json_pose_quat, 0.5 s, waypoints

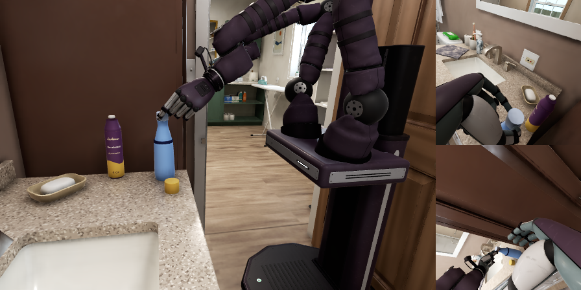R 381 -182 353, 24 97 -2, 89 -22 -39, 114, tips 15 -24 137, 21 109 141, 4 109 141, -13 110 136, -28 111 118. L 633 114 192, 62 -39 -68, -49 -87 5, 14, tips 13 -22 139, 14 -64 140, 7 -37 65, -9 -36 58, -23 -36 52. Camera 652 858 336, -22 -93 -30, -98 22 4
{"right": {"position": [0.381, -0.182, 0.353], "rotation": [0.534, -0.638, -0.320, -0.454], "gripper": 0.114, "thumb": [0.015, -0.024, 0.137], "index": [0.021, 0.109, 0.141], "middle": [0.004, 0.109, 0.141], "ring": [-0.013, 0.110, 0.136], "little": [-0.028, 0.111, 0.118]}, "left": {"position": [0.633, 0.114, 0.192], "rotation": [0.124, 0.890, -0.223, 0.379], "gripper": 0.014, "thumb": [0.013, -0.022, 0.139], "index": [0.014, -0.064, 0.140], "middle": [0.007, -0.037, 0.065], "ring": [-0.009, -0.036, 0.058], "little": [-0.023, -0.036, 0.052]}}

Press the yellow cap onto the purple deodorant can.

{"right": {"rotation": [0.534, -0.637, -0.320, -0.454]}, "left": {"position": [0.633, 0.114, 0.191], "rotation": [0.125, 0.889, -0.223, 0.379], "gripper": 0.026, "thumb": [0.014, -0.013, 0.139], "index": [0.015, -0.070, 0.140], "middle": [0.007, -0.036, 0.076], "ring": [-0.008, -0.032, 0.067], "little": [-0.022, -0.032, 0.059]}}
